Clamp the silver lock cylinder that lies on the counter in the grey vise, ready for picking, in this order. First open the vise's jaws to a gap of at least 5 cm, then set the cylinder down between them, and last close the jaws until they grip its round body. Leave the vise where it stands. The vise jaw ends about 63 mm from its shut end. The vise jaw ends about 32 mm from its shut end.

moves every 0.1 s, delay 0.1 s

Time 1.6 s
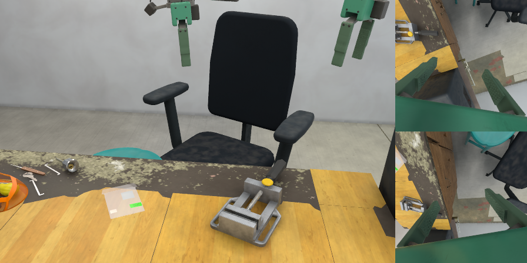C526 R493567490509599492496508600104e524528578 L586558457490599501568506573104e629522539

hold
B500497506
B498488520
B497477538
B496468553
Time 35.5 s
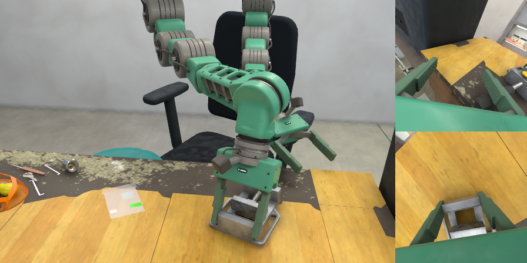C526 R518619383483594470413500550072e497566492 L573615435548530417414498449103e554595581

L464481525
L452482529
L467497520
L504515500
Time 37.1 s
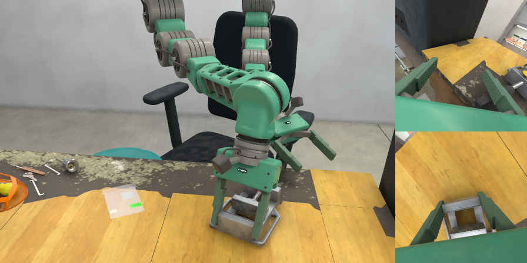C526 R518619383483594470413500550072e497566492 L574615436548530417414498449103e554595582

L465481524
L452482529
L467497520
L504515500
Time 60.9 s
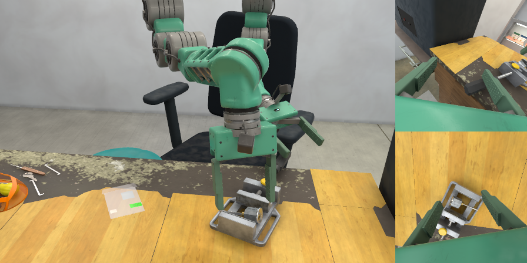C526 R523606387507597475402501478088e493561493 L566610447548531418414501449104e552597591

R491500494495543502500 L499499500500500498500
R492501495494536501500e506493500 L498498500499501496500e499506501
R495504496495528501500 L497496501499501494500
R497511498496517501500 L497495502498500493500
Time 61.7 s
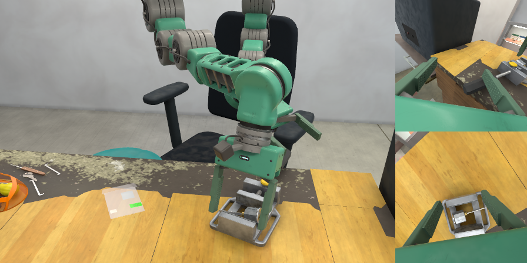C526 R518614384483594470413500549088e498560492 L564607447551522417414511450104e550599592

R500512500500500500460 L497496501499500493500
R500505499 L498495501499500495500
R500502499500500500460 L499498500499500497500
R500500500500500500460 L500500500
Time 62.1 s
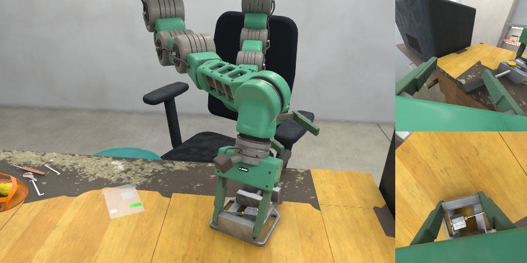C526 R518619384483594470413500549072e498562492 L563605448553516417415518450104e550600593

R500501501500500500490
R500504501500500500490
R500509502500500500490
R500516503
R499522504
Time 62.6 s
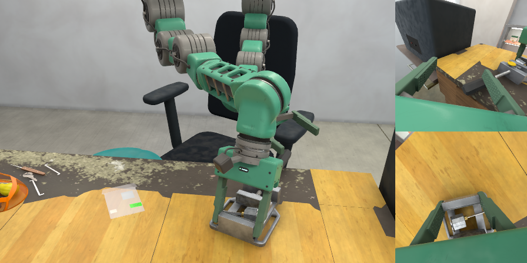C526 R518619384483594470413500550072e498563492 L563605448553515417416518450104e550601593

R499525505
R499526505
R499526505
hold
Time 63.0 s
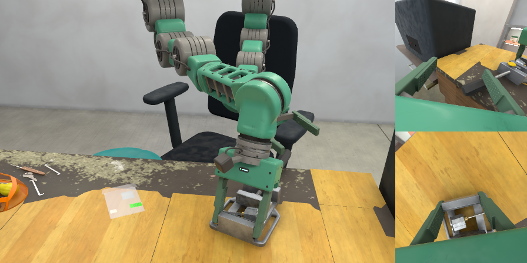C526 R518619384482593468413500550072e498565493 L563605447553515417416518450104e550601593

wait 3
L500500503
hold
L500501503
hold
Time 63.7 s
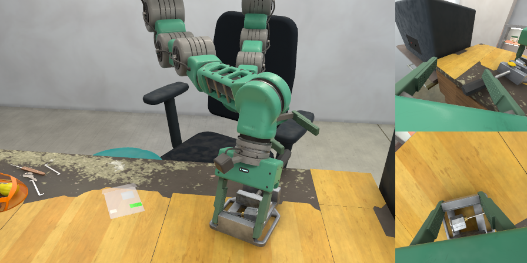C526 R518619384482593468413500550072e498565493 L563605448553515417416518450104e550601593

hold
hold
R499525507 L531507485
R499525508 L557515471
R499525509e497520503 L552522476e515490481
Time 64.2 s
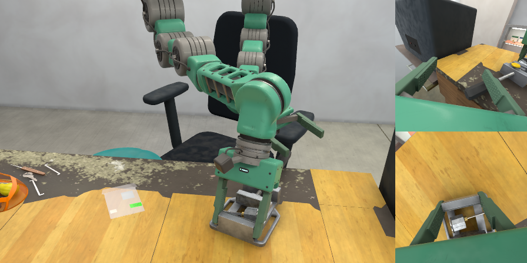C526 R518619384482593468413500550072e498565493 L569607443553515417416518449104e551600592

Re497520503 L514523496e506501495
L467514521501501500500
R499525510 L442504536
R498525510 L449495533
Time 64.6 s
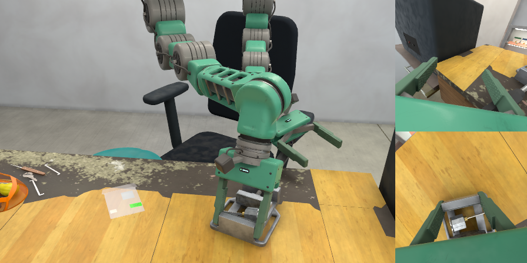C526 R518619384482593468413500549072e497568494 L575610440553514417416517449103e553599588

L481493515
L527498489
L554506473
L545520479
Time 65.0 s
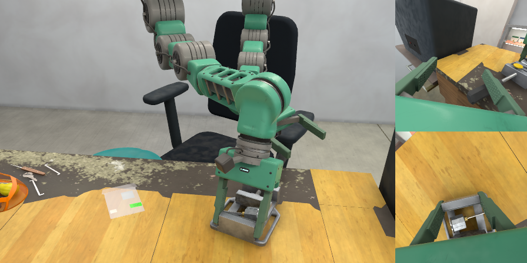C526 R518619384482593468412500548072e498568494 L570607443553515417416518450104e551600592

L512523497
L466514521
L442504536
L448495533
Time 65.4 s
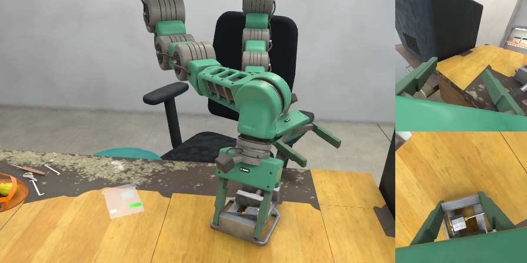C526 R519619384483593468412500548072e497569494 L571609442553514416415517449103e553599588

L481493515
L528498488
L555506472
L545520478
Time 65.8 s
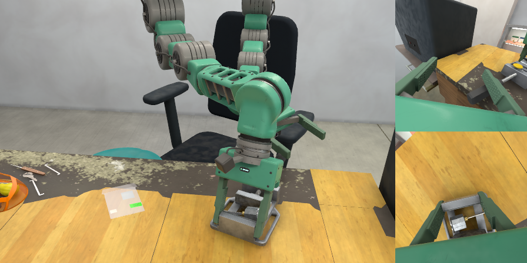C526 R519619384483593468412500548072e498568494 L570607443553515417416518450104e551600591

L512523497
L467514521
L442504536
L448495533
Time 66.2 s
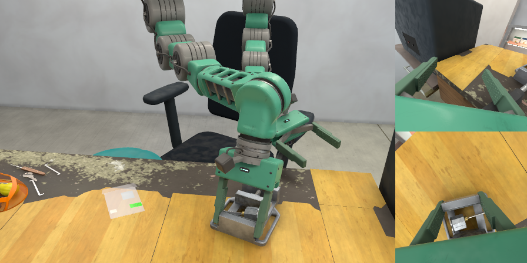C526 R519619384483593468412500547072e497568494 L571609441553514416415517449103e553599588

L481493515
L528498488
L555506472
L545519478
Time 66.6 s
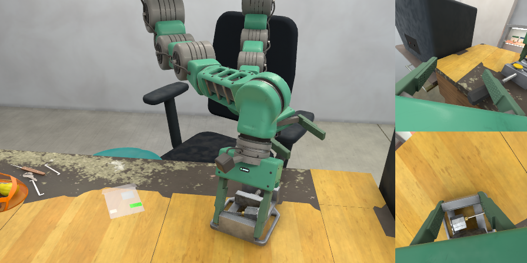C526 R519619384483593468412500548072e498568494 L569607442553515417416518450104e551600591

L512523497
L467515521
L442504536
L449495533
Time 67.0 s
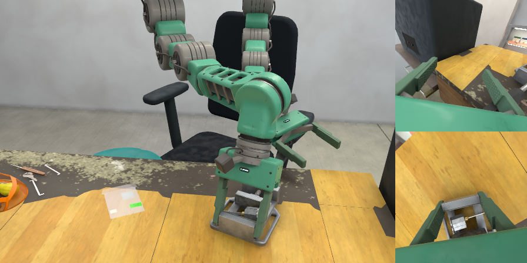C526 R519619384483593468412500548072e497568494 L571609441553515416415517449103e553599587

L480492515
L528497488
L555506471
L545520478
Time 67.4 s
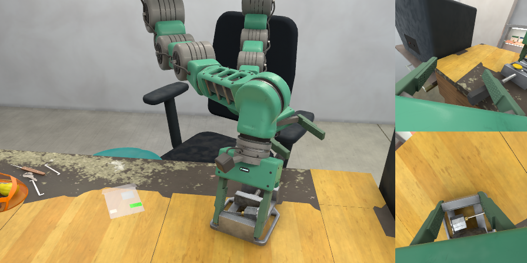C526 R519619384483593468412500548072e498568494 L569607442553515417416518450104e550600591

L511523497
L467515522
L443505536
L449495533
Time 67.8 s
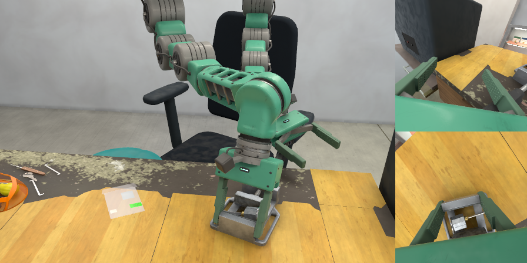C526 R519619384483593468412500548072e497569494 L571609441553515416415517449104e553598587

L481492515
L527497488
L555506471
L545521478
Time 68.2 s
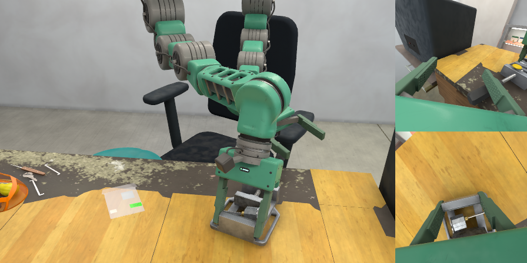C526 R519619384483593468412500548072e498568494 L569607442553515417416518450104e550600590

L513524497
L472516518
L453507530
L457507528
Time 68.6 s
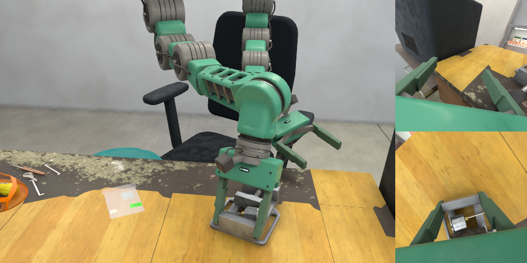C526 R518619384482593468413500549072e497568494 L574610439553515416415517449103e553598586

L477511518
hold
hold
L498503506
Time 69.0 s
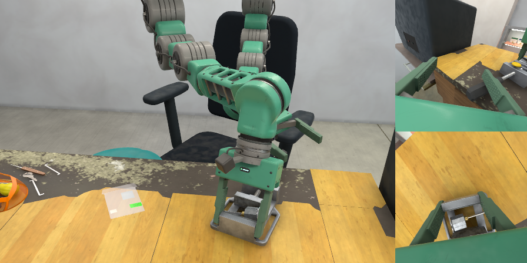C526 R519619384483593468412500548072e497568494 L564609444553514416416516449104e550601591

L503497503
L523498493503499499500
L542504484501497499500
L535514487
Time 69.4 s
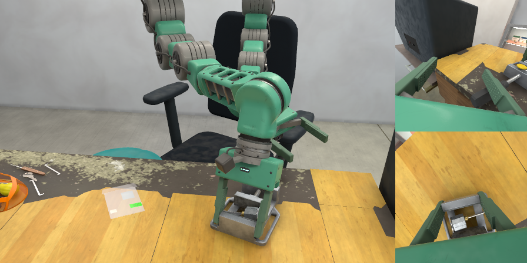C526 R519619384483593468412500548072e498568494 L570607442554515417416518448104e551599589

L506521501
L465512521
L440503534
L447495530
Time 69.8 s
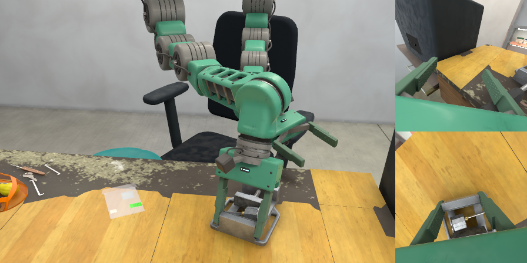C526 R519619384483593468412500548072e497569494 L570609442556514418417517447103e552598587

L479493514
L527498489
L556507474
L546520480
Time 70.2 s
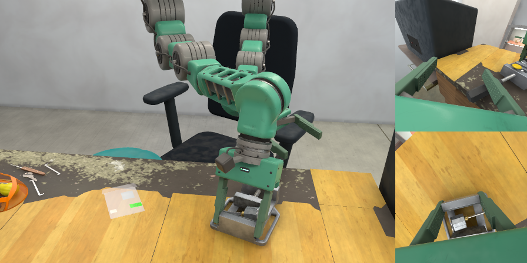C526 R519619384483593468412500548072e498568494 L568607443556515418417519447104e549599590

L513522497
L466512520
L440503534501500500500
L447495530
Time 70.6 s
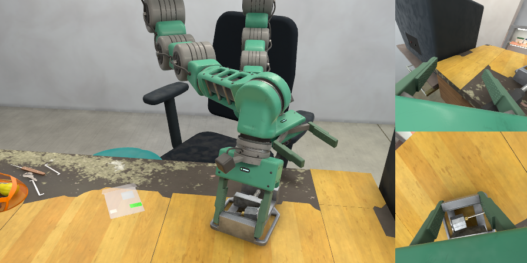C526 R519619384483593468412500548072e497569494 L573609440556514418417517447103e552598586

L480493514
L527498489
L556507474
L546520479
